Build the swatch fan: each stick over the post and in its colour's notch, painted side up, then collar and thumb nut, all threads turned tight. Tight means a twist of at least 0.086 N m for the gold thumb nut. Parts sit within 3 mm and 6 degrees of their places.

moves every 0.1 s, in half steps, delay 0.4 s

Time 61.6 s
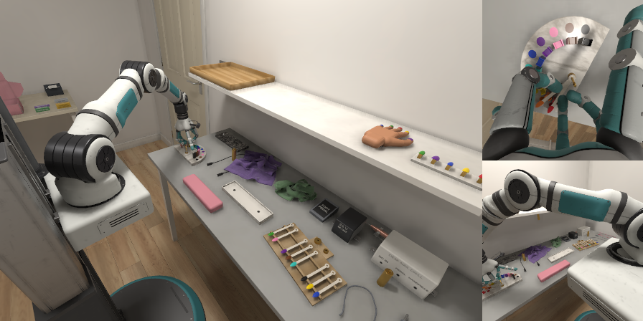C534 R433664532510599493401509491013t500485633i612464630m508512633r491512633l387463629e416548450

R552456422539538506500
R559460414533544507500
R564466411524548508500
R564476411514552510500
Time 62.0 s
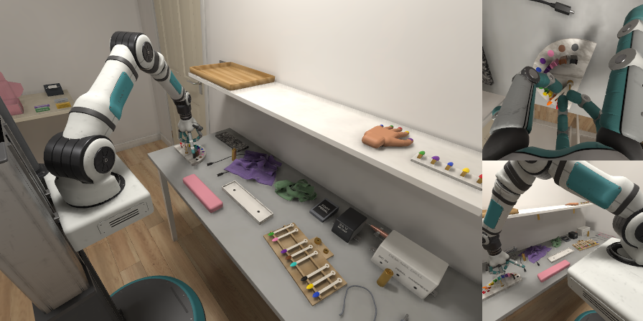C534 R442655521509598515401507513013t500485633i612464630m508512633r491512633l387463629e421525437

R566484410506554513500
R568490409503556512500
R568496409503558512500
R566498410503560512500
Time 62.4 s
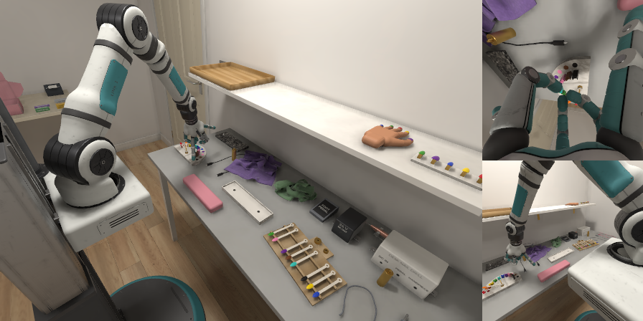C534 R456648503511594531412495547013t500485633i612463630m508512633r491512633l387463629e425511421

R568498409503560512500
R568498409505562511500
R568500409505564511500
R568498409506566510500
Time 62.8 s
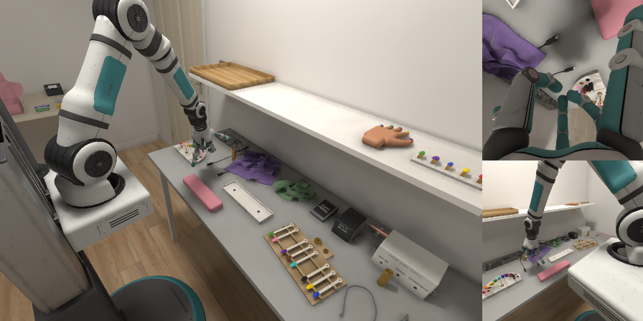C534 R470647484515595528441486579013t500485633i612463630m508512633r491512633l387463629e430507412

R568498409506566510500
R568498409508566509500
R568498409508568509500
R566498407508568509500
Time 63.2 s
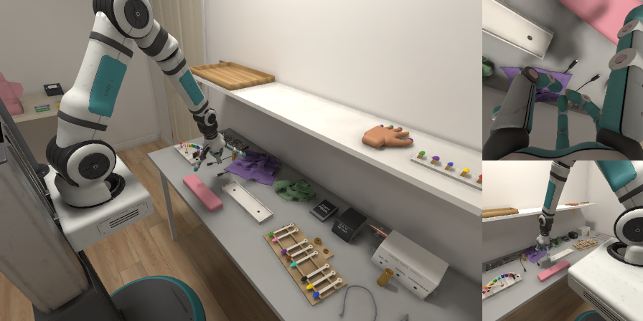C534 R485647465519595524486478597013t500485633i612463630m508512633r491512633l387463629e435504404

R568498409510568508500
R568498409509568506500
R568500409509568506500
R569500411510566505500
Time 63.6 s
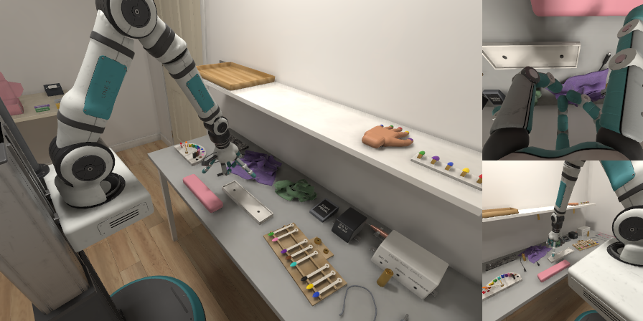C534 R500647446523595520536473589013t500485633i612463630m508512633r491512633l387463629e440503396

R568498409512566504500
R568498409512566504500
R568498409512564504500
R566498410511562502500
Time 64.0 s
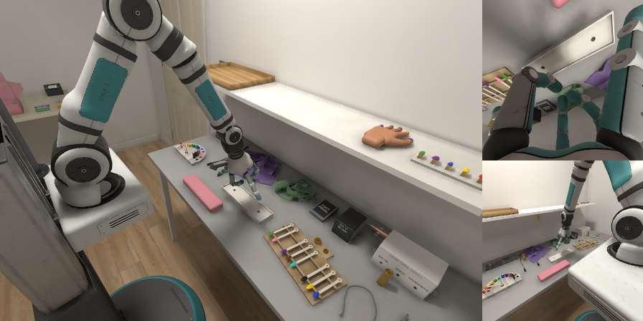C534 R515647427527595514576470558013t500485633i612463630m508512633r491512633l387463629e446504390

R566498410510562501500
R568498409512562500500
R566500410512560500500
R566506410512556500500
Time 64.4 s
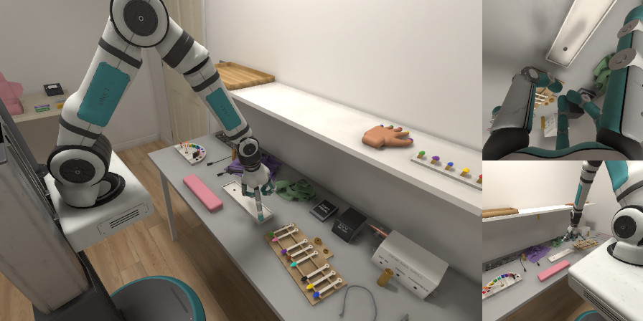C534 R529647407529595510594470512013t500485633i612463630m508512633r491512633l387463629e452506383

R564512411512554500500
R565518413510552505500
R566524415508550512500
R565534416506548520500
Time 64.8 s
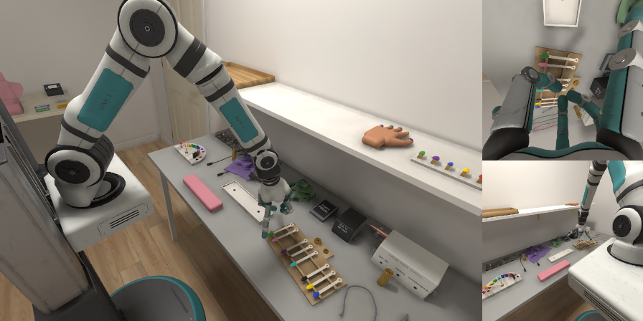C534 R544647388532595505590471468013t500485633i612463630m508512633r491512633l387463629e460510376

R561542418506544527500
R558548424504540528500
R554550429505538526500
R549550435503532519500
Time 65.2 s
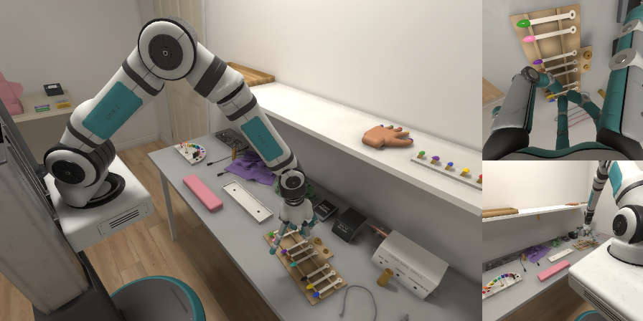C534 R559653369524597500573482434013t500485633i612463630m508512633r491512633l387463629e472520369

R543548441503526515500
R530542462501518509500
R514536481501510502500
R504522495
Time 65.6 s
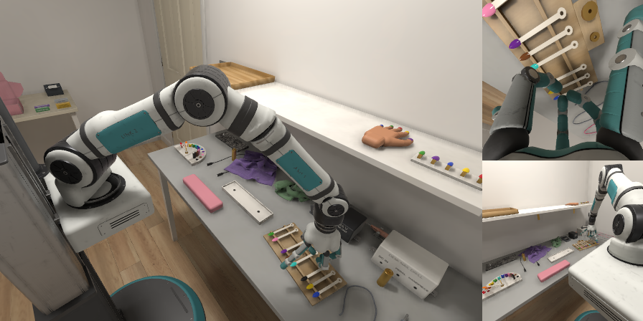C534 R570665353504600499554498416013t500485633i612463630m508512633r491512633l387463629e486542361

hold
R498496501499500498500
hold
hold
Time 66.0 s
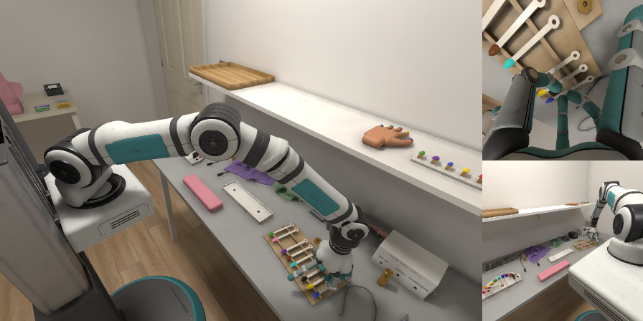C534 R574673348499600501546501411013t500485633i612463630m508512633r491512633l387463629e490554358

hold
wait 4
R497498502
hold
hold
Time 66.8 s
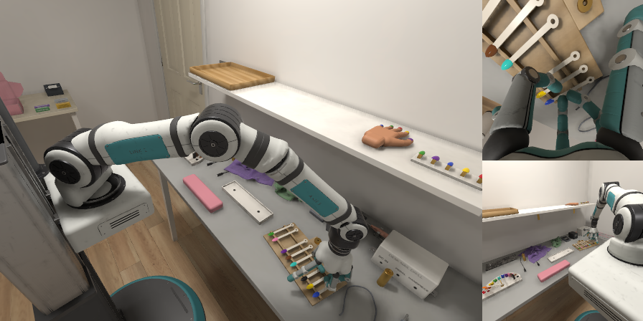C534 R574673348500600500546500411013t500485633i612463630m508512633r491512633l387463629e490554358

R496498500
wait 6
R497510499
R498522501
R498526501
R498522501
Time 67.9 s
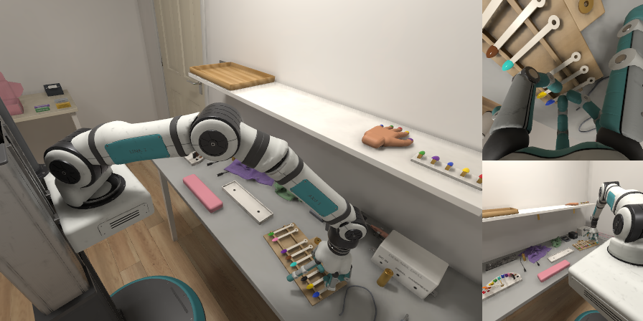C534 R574673348500600500546500411013t500485633i612463630m508512633r491512633l387463629e490553358

R497512499
hold
hold
hold
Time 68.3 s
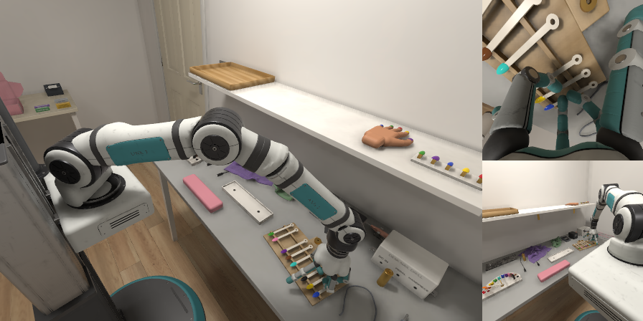C534 R574678348500600500546500411013t500485633i612463630m508512633r491512633l387463629e491557358

Rt500503500i501500499m498497499r502497500
Rt500505500m497495499r503496500
Rt500505500r503496500
Rt500505500m497496500r503496500
Rt500501499m499500499r501499499
Rt500502498i501500499m498498498r501498498l502501502
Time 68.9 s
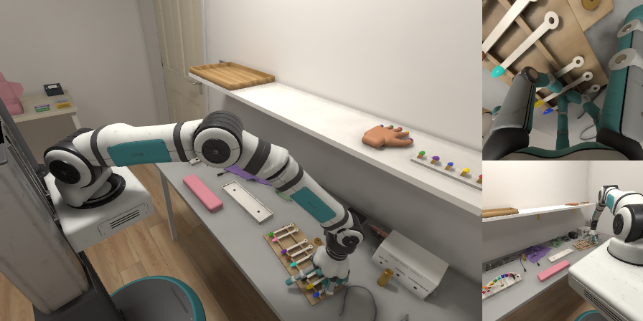C534 R574679348500600500546500411011t500487633i611464631m508511633r492511633l387463629e491558358

R497496499t500502497i499500501l503501503
R497488499l504501503
R497480499i499500501l503501503
R498476501m499499498l502501502
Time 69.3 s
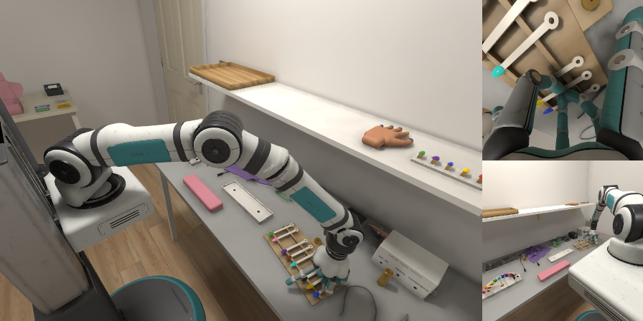C534 R574679348500600500546500411006t500489633i610464632m507509633r493509633l387463629e491558358

R498476501i499501501l504501503
R498478501l502501501
R497484499
Rl502501502
